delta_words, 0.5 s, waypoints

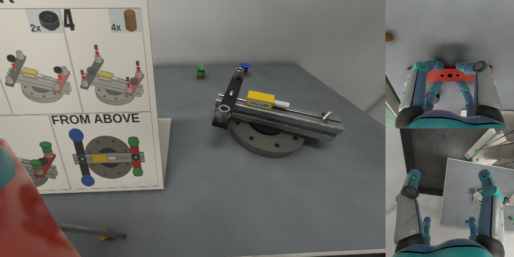R 489 -101 90, 0 100 0, -83 0 56, 126, tips 0 -73 123, 72 0 123, 0 72 123, -72 0 123. L -524 248 408, 0 100 1, 65 0 76, 41, tips 0 24 122, 23 0 121, 0 -30 122, -28 0 122. Base. Head 34 46. Camera 259, 0 71 70, 100 0 0

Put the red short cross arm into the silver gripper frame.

R away 1r500500500 L right 30 up 30 tipaway 0 close 15t500481491i475500486m500527488r526500488 B500500500 E500500
